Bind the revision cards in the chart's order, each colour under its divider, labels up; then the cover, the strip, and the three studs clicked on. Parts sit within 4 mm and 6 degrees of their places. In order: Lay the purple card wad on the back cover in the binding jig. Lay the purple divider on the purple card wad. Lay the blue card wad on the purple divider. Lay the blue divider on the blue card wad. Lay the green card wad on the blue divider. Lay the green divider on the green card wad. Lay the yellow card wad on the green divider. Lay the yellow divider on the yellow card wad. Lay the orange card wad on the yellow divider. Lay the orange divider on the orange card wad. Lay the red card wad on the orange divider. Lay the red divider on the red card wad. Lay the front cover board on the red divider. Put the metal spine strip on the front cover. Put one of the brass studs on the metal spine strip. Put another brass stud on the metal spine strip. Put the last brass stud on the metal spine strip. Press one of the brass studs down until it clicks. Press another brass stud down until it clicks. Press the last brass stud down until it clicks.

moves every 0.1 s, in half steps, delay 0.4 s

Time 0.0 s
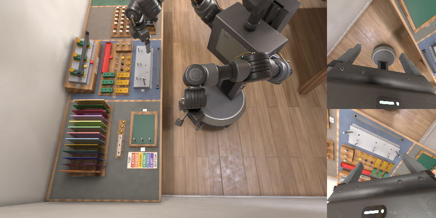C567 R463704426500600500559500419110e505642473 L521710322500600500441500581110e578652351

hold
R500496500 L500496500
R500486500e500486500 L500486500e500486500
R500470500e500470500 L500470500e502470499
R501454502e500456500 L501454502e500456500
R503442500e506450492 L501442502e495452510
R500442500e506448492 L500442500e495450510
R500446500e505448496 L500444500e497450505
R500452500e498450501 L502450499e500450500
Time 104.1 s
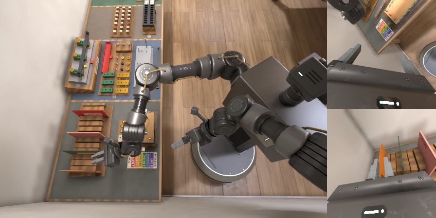C567 R407722275407535486489511599014e479678343 L511698292440578485568561541110e579607261

hold
hold
hold
hold
R500500500500502500500
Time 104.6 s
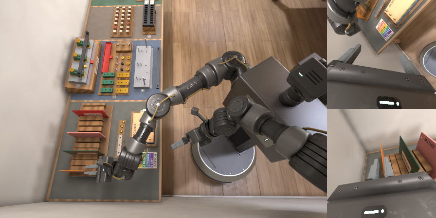C567 R400729268406534501501500600014e486685327 L511698292440578485568561541110e579607261

R500510500
R502524499
R502546499
R500568500
R500582500
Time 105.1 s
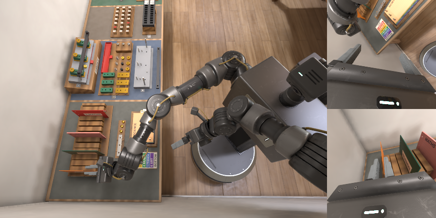C567 R400730268406534501501500600014e486685326 L511698292440578485568561541110e579607261

R500584500
R500570500
R503550500
R501526502500500500485
hold
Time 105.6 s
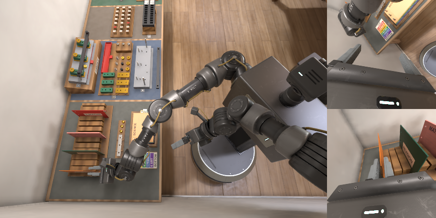C567 R400743268406534501501500600014e489695324 L511698292440578485568561541110e579607261

R500504500
hold
R500492500
R502478499
R506448500
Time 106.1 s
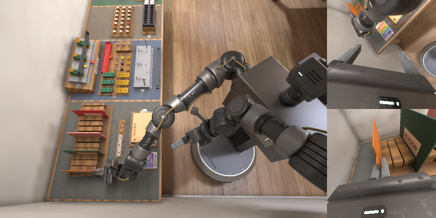C567 R400753268406534501501500600001e491700322 L511698292440578485568561541110e579607261

R511416501
R518386500
R526370499
R535372507494496500500e473416542
R544384518485486497500
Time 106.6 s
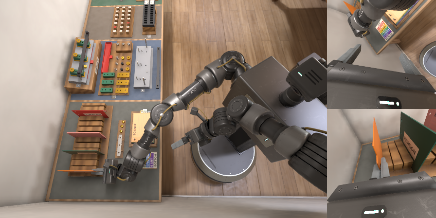C567 R401744268406534501501500600001e488694325 L511698292440578485568561541110e579607261

R550408531472476495500
R549436542462470493500
R547464549460466490500
R547482549459464486500
R548492546459462483500
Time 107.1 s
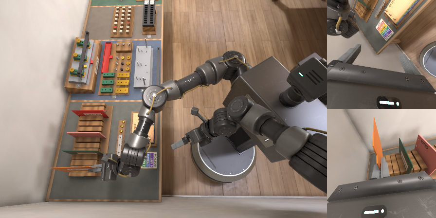C567 R410717270407535490493509599001e480676340 L511698292440578485568561541110e579607260

R549498548459462480500
R550498552460462479500
R551500556462462474500
R550502558465462472500
R552504561468462469500
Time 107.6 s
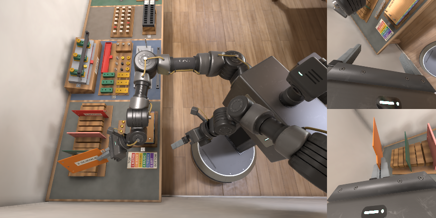C567 R421712282419536453470543585001e473674379 L511698292440578485568561541110e579607260

R553504562470462468500
R557506567473462465500
R557508570476462463500e548512599
R557510572480462462500e545504583
R558514577485462458500
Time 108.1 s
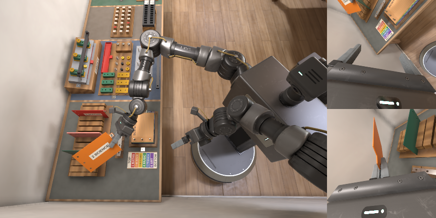C567 R433713295446534423461571559001e480681412 L511698292440578485568561541110e579607260

R559516578488464458500
R559520581492464457500
R560524585495462457500
R557534588499462456500
R554546588503464458500
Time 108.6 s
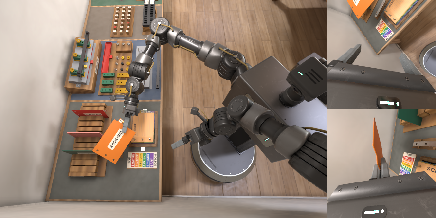C567 R447715312483533407473589536001e491683431 L511698292440578485568561541110e579607260

R548562580507466462500
R539572570506470471500
R525568550507478481500
R515554529505488490500
R506532513502494496500
